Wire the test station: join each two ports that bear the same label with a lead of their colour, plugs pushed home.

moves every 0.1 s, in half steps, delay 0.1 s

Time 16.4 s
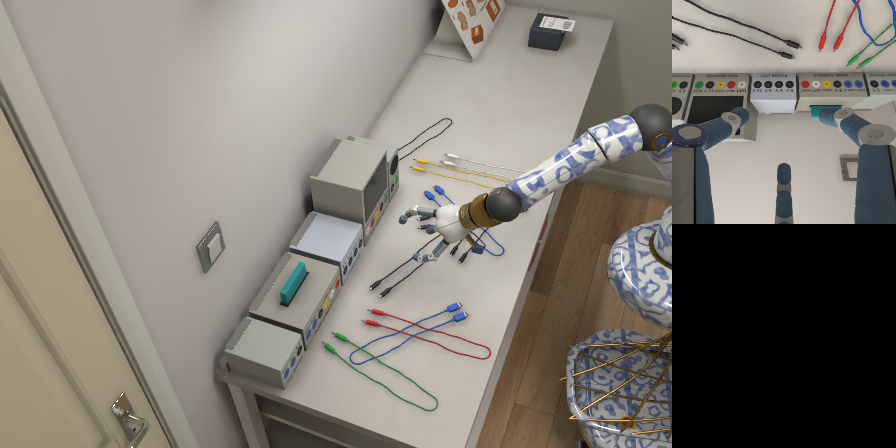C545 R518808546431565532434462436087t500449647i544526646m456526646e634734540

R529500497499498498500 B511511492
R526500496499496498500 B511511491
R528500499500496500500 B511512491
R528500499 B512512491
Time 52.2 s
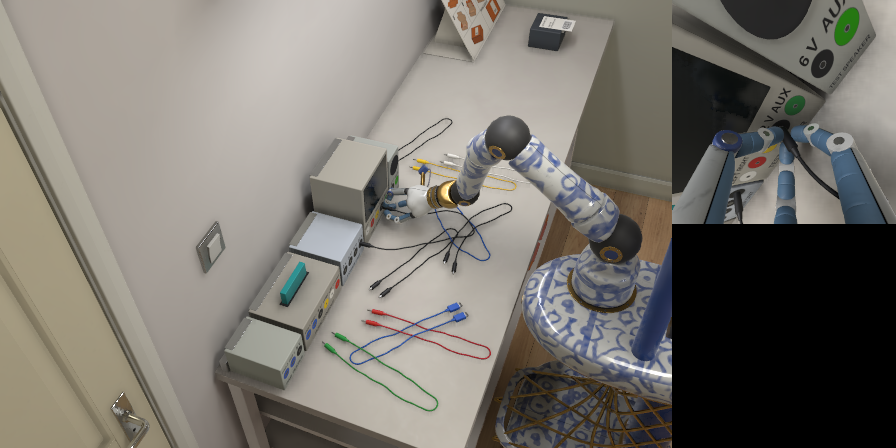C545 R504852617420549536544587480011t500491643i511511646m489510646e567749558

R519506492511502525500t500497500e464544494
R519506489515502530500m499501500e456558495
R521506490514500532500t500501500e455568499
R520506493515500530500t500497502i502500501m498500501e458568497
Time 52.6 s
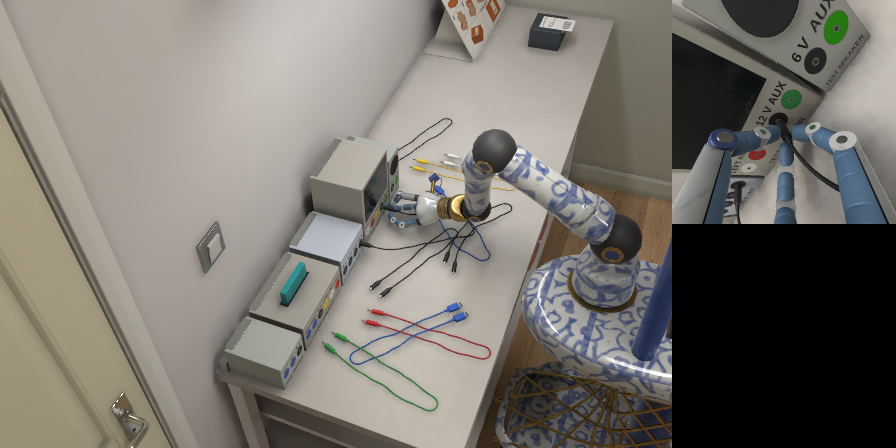C545 R508853615413529540527596487015t500487643i513511645m487511645e561758558

R513504494508500519500t500495503i503499501m496500501e473548499
Rt500494503i504499501e490520501
Rt500495502m497500501
Ri502500501
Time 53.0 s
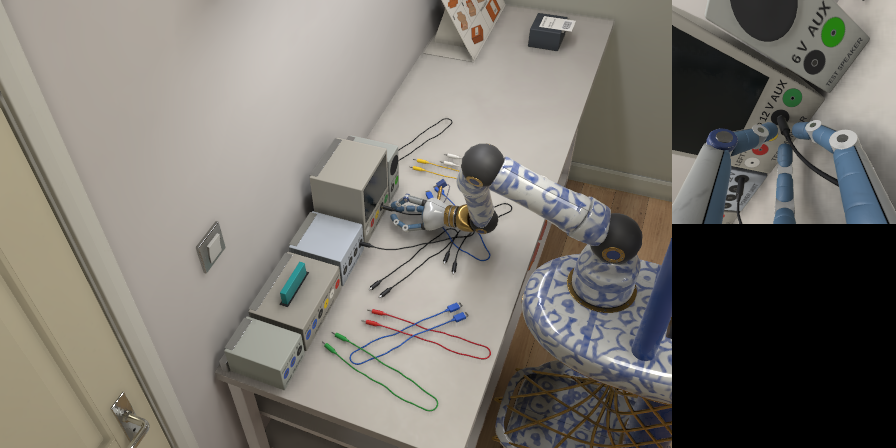C545 R510853614411518541516598492021t500483646i516510646m484511646e555767558

Rt500501501i499499501m501498501
R503506500500502500500t500504500i497498500m503497500
R503510500t500505500i496497500m504497500e491514492
Rt500505500i496497500m505497500e491512489
Rt500504500i496497500m504498500
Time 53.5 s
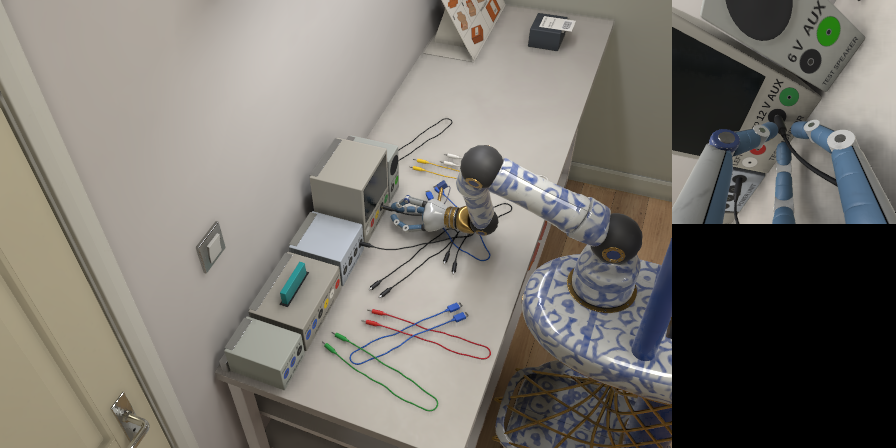C545 R510854614411518542516598492017t500484646i515509647m486508647e554769557

Rt500505500i495497500m505497500
Rt500501500i498499499m502499499
R500492500t500506497i492495495m509495495
R498486501t500512494i485491491m515491491e497496487
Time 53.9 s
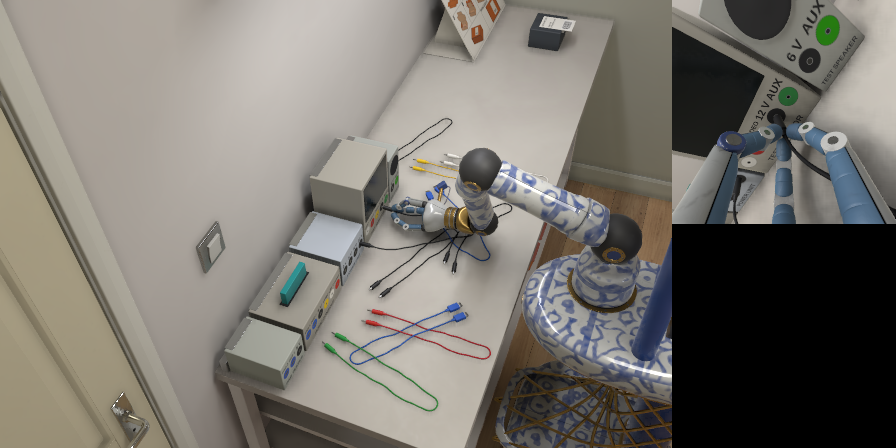C545 R510854614411518542516598492007t500489647i510506647m490506647e554769556

R494490502i487492492m513492492
R490496503i487493493
R485500507t500511494i485492491m514492491
R481500508t500512494i483491490m516491490
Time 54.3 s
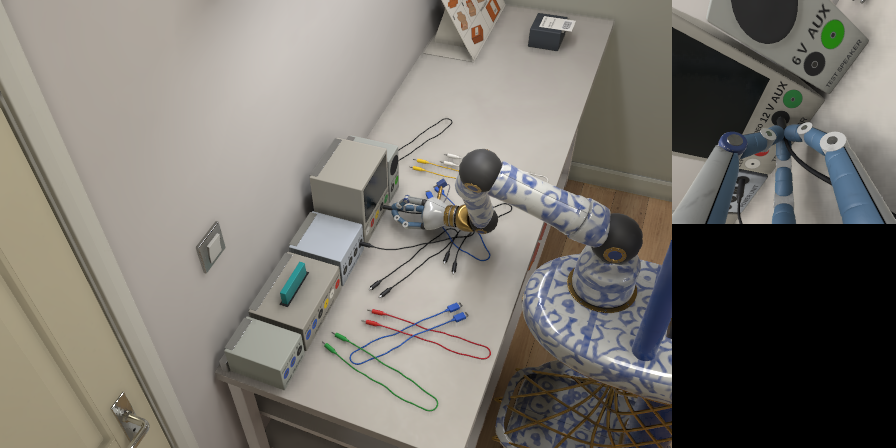C545 R510853615411518542516598492001t500492645i509504645m493504645e554768555

R478500508t500514492i482490488m517490488
R475500508
R474500509
R477500509
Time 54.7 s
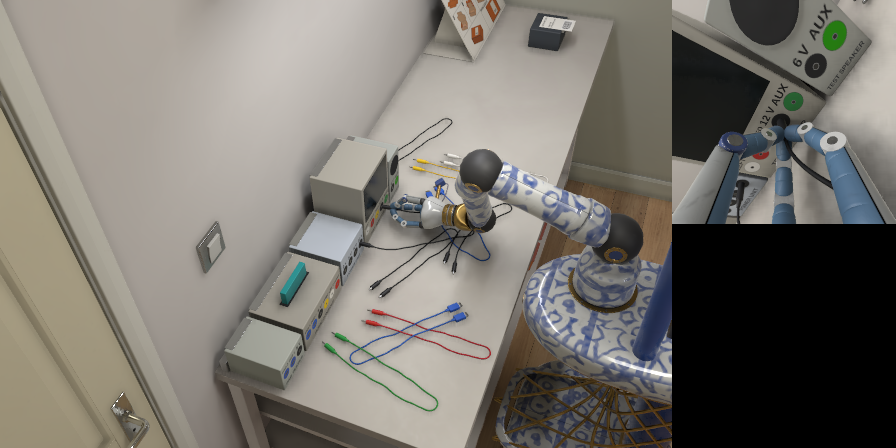C545 R508853615411518542516598492001t500492645i509505645m493504644e553768554

hold
hold
R488500505t500512493i482489489m517490489
R497498503t500506496i488493493m511494493
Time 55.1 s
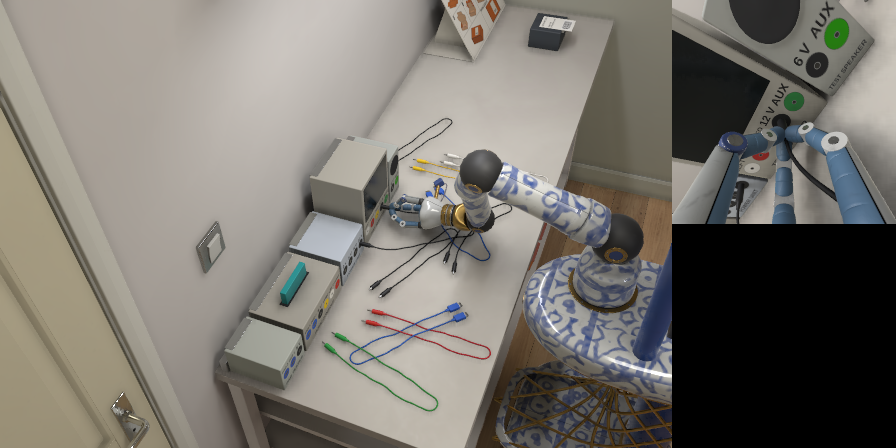C545 R508853615411518542516598492001t500493644i509505644m493504644e553769554

R497498503t500495500i500500499m499501499
R497498503502500499500t500488502i508505502m490506502
R500498500497500490500t500487502i510505502m489507502
R505496496489500478500t500491502i509505503m490506503
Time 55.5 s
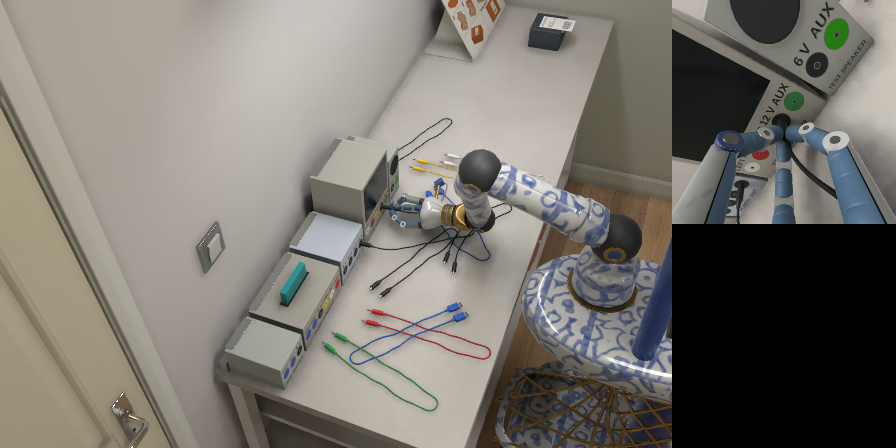C545 R508852615411518542516598492007t500488645i510506644m491505644e553768554

R509486495487500472500t500497501i504502501m496502501
R512478495487500472500
R512474495487500472500
R510472494487500472500
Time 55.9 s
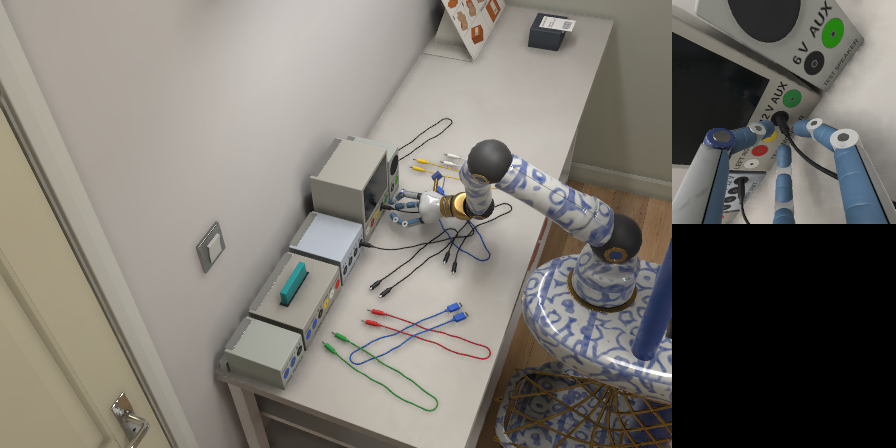C545 R510850615416537540533593484026t500479647i518510647m482510647e558756550

R509472495488498471500
R507474496488498471500
R507472496487500472500
R507474496488500474500
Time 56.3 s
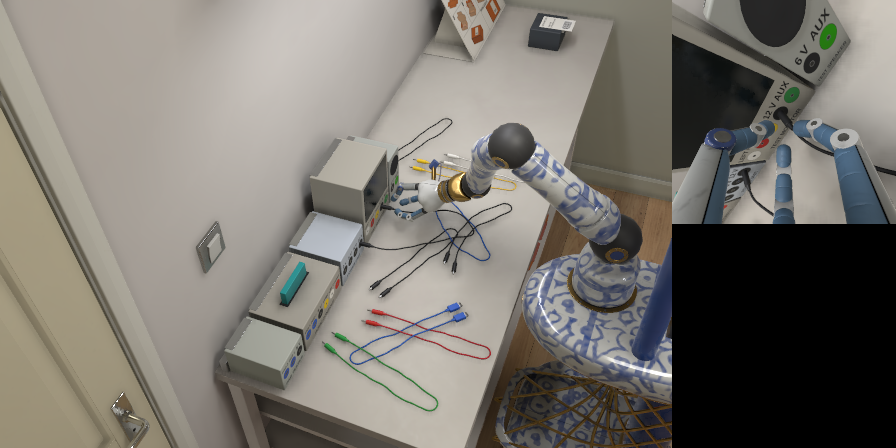C545 R512845613426557534552582476025t500479647i518510647m482510647e568743545

R506482500493500482500
hold
hold
hold
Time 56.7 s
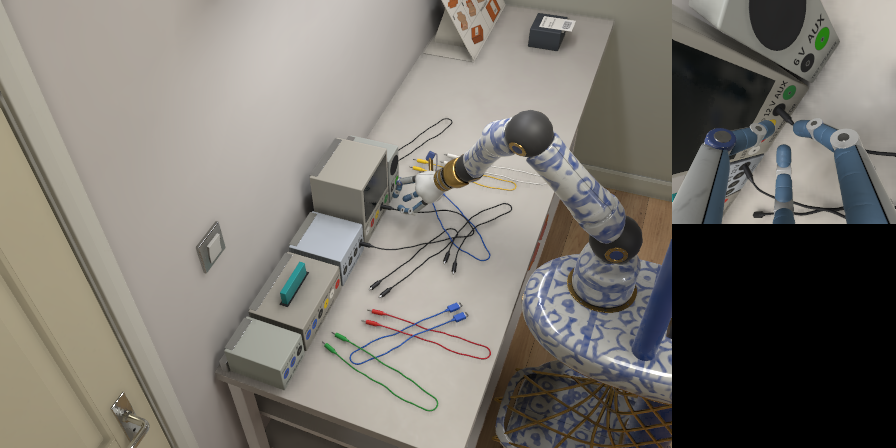C545 R514842613434568531562573471025t500479647i518510647m482510647e575737545

R513486484499496498500t500502500i498499500m502499500
R525472468499492496500t500505498i495497498m506497498
R525472455498482491500t500502500i498499500m502499500
R514484449495472488500
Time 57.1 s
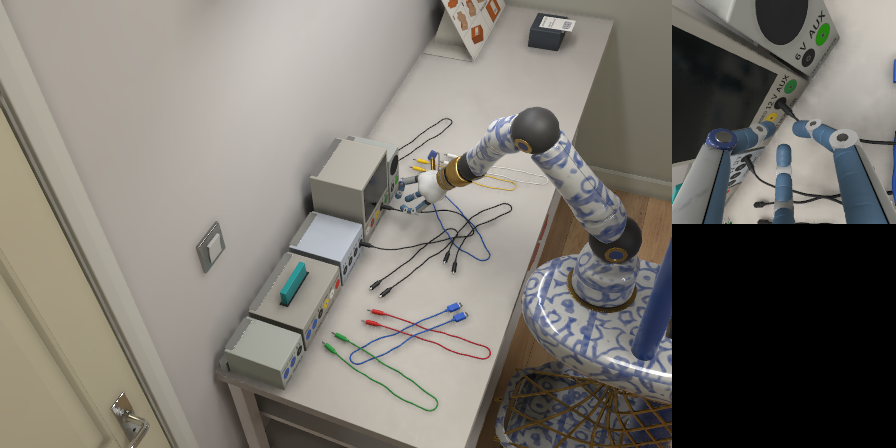C545 R516839609434569529564572473021t500481647i516509646m484509646e579733544

R509494445495466485500i501501501
R505496441496464483500t500499500
R500498442496464483500
R496500443497466484500
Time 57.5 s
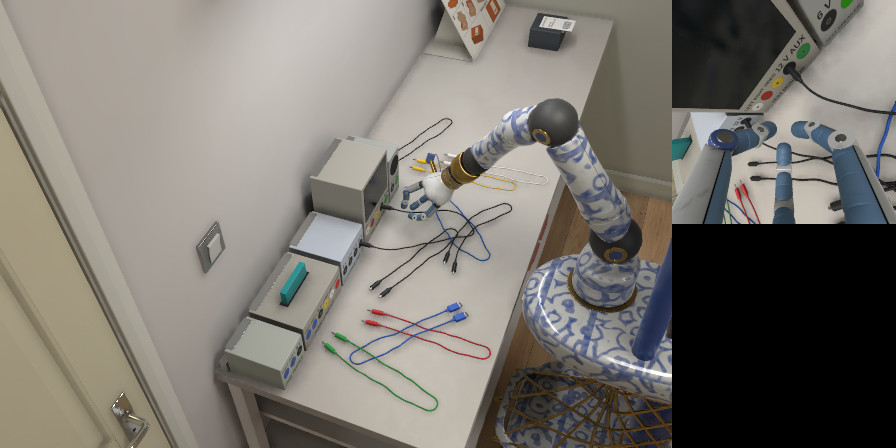C545 R519837597437576512575564487020t500482647i516509647m485509647e587728543

R490504442497466484500
R483506443500466484500
R479508447501466483500
R474508448501466483500
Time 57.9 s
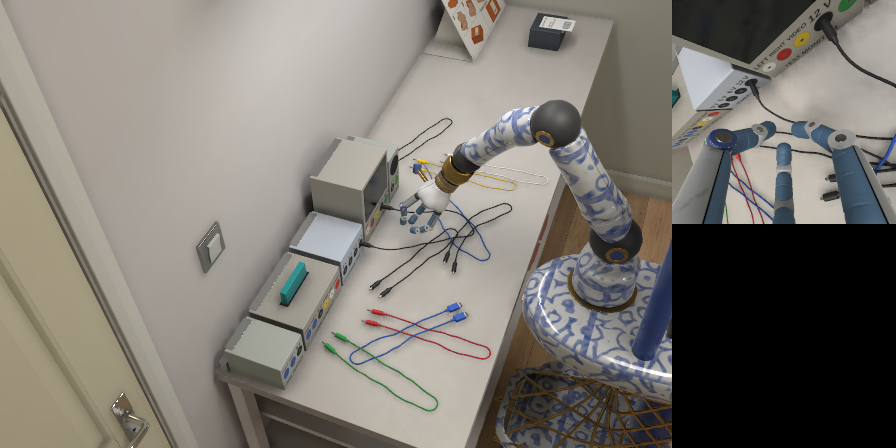C545 R517838584445584496583555507021t500481647i516509647m485509647e586728541

R468510451503466485500
R464514455504466486500
R459516458504466486500
R458516460507466486500
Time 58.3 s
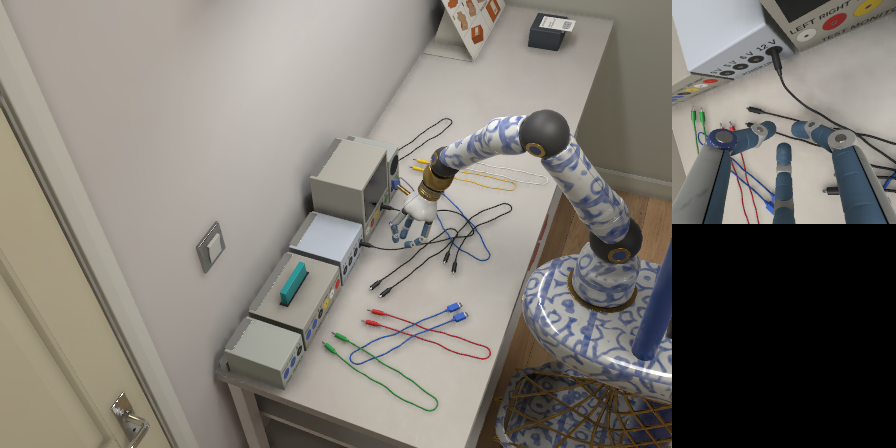C545 R510841573458590486585544530021t500481647i516509647m485509647e580732537

R458518460507466486500
R459522461508468488500
R466530469506474492500
R474532475503482495500
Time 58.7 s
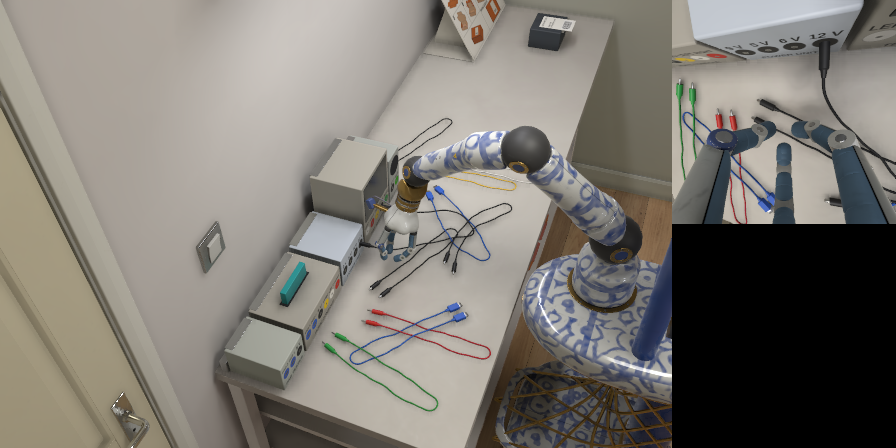C545 R502845565473594482578533553021t500481647i516509647m485509647e570739533

R487522485502490496500
hold
hold
R500498503
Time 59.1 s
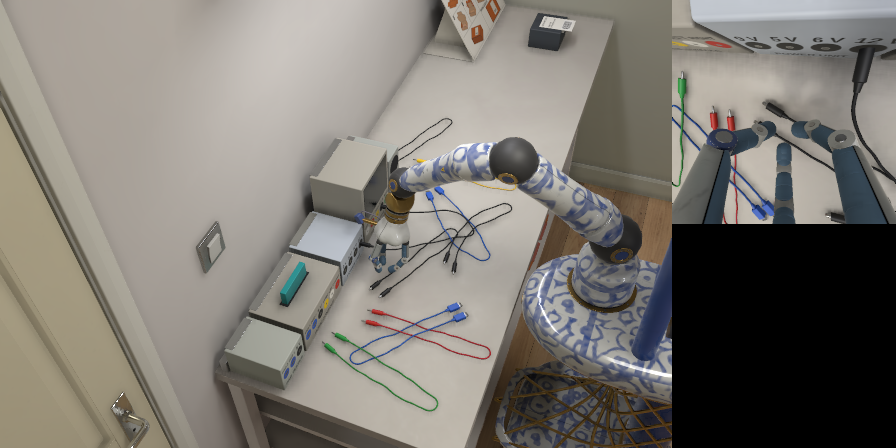C545 R498850561478596481574529560021t500481647i516509647m485509647e565743532

R497502500
R485520489503498500500
R473536481504496499500
R473542481503496497500
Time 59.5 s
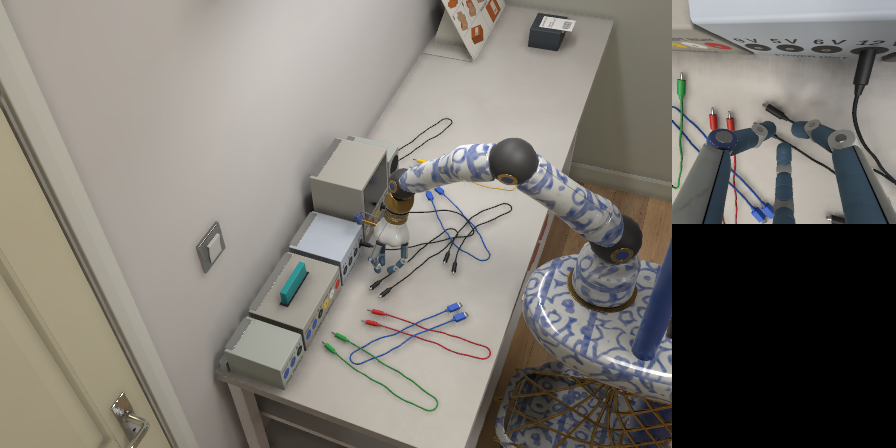C545 R497851560477596482574529561021t500481647i516509647m485509647e564744532

R481538484502496499500
R491526492
R497516497
R500510500
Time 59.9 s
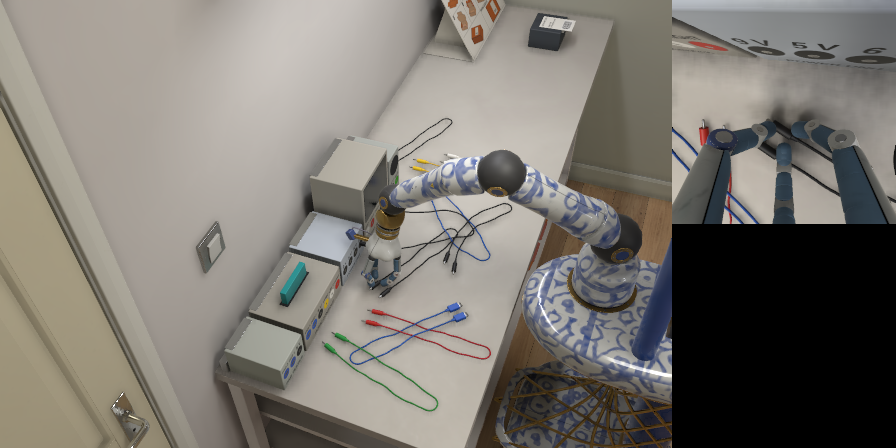C545 R493859557479596483573527563021t500481647i516509647m485509647e559750531

R500508500
R499506498502500499500
R496506495503500497500
R495506494503500495500
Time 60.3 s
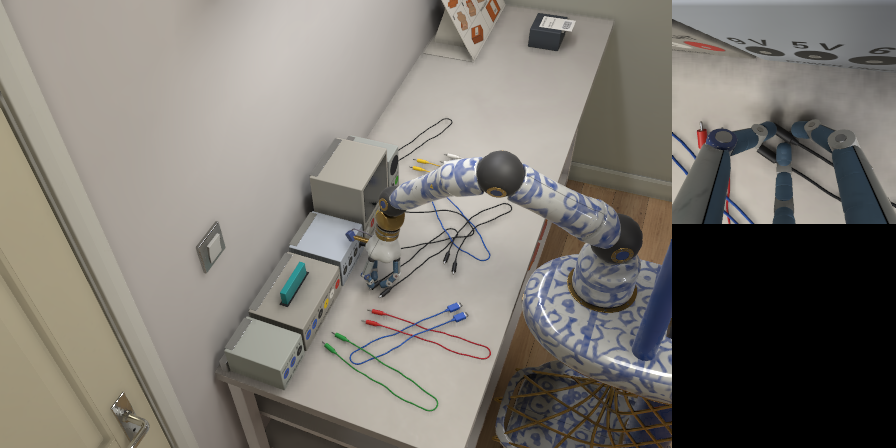C545 R492860557479596483573527563020t500482646i516509647m485509647e559751531

R496504495503500495500t500499501
R497504497m499500500
Rt500498502
hold
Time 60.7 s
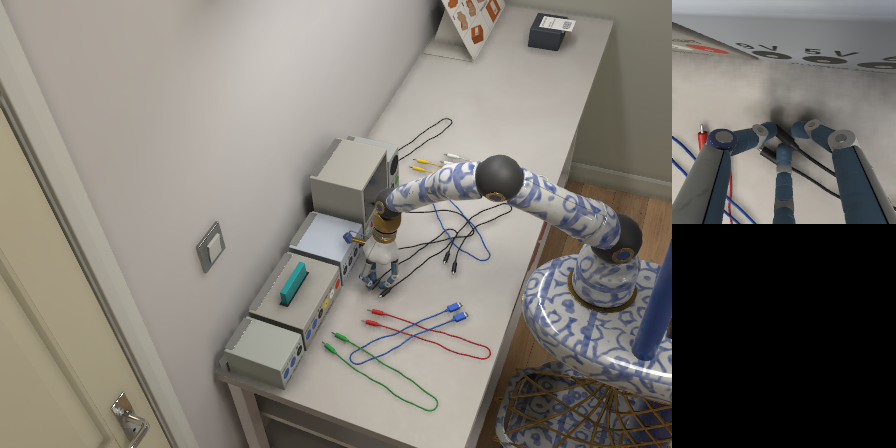C545 R491860556481597484573524563020t500482646i516509647m484509647e558752529

hold
hold
hold
R500506500497500503500t500501500i496497500m504498500
R500506500495500507500
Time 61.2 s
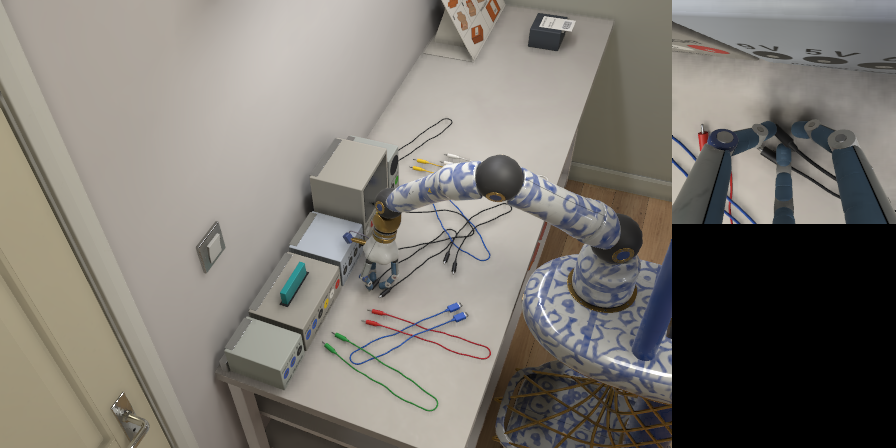C545 R491860556481597484573525563021t500482647i516509647m484509647e558752529

R500506500491500511500i496497500m504498500
R500506500486500514500i495498500m504498500
R500504500488500513500i495498500m500501500
R500504500491500511500t500502499i498499499m502499499
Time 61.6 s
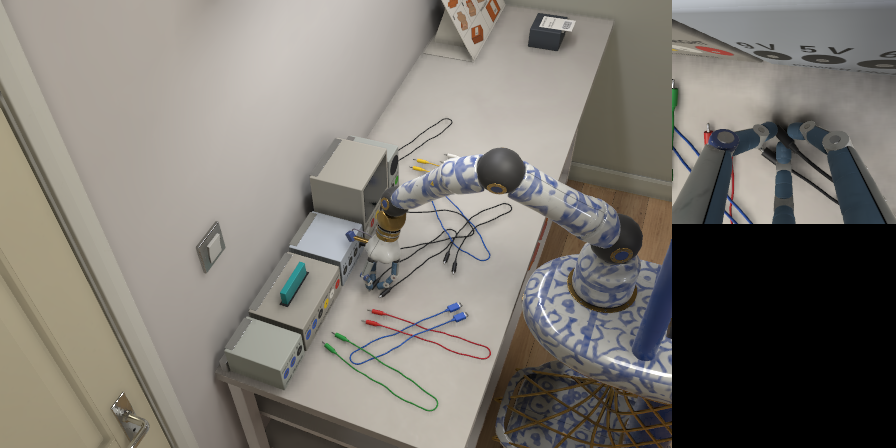C545 R491860556473594478571535561014t500483647i512506647m488507646e560750534

R499502498t500506498i495498497m506497497
R499498498t500508496i492496495m510495495
Rt500508496i490495494m511495494
Rt500507497i489495494m511494494
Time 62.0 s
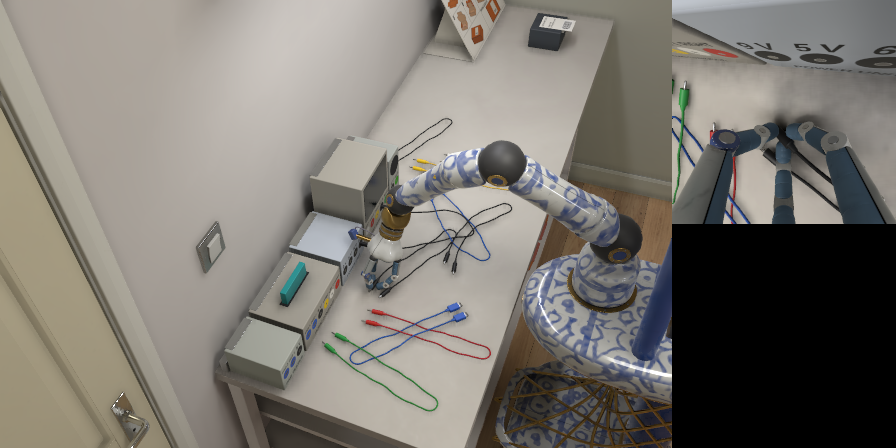C545 R491860556469592474569540560011t500485646i510505646m488506646e561749537

Rt500505498
hold
R502498499t500507497i487495493m513494493
R502492499t500509496i484493491m516492491
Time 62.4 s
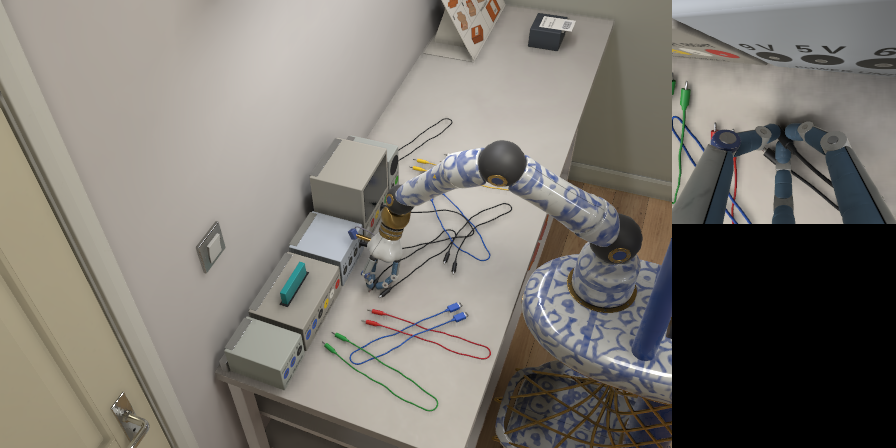C545 R491860556469592474569540560009t500486645i510505646m488506646e561749537

R500482500t500510496i484493490m517492490
R501472502t500510495i483493489m518491489
R503464503498504501500i482492488m519491488
R509454511495512504500
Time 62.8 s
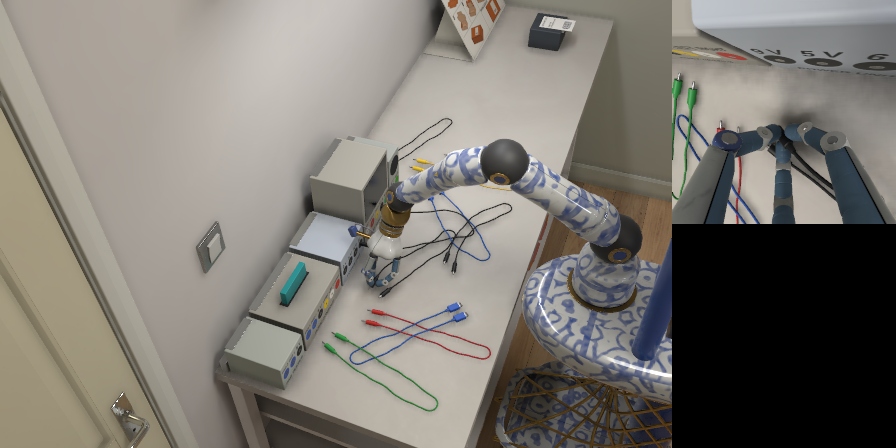C545 R491857556469591474569540560008t500488645i510504646m489506646e562747537

R515444521492518509500i482493489m520491488
R528440539492526512500
R538442554490530513500
R545454565492530515500
